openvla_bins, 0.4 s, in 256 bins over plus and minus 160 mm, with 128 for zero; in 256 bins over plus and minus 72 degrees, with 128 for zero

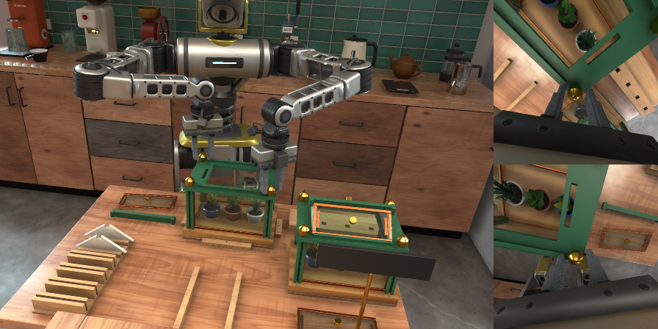R -133 -31 1234, -5 89 46, -95 10 -29, 35. L 65 59 1082, -4 89 45, 88 -18 43, 35. Base. Camera 735, 5 -89 -46

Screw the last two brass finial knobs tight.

128 128 129 132 55 91 81 128 128 128 132 56 91 80 128 128 128
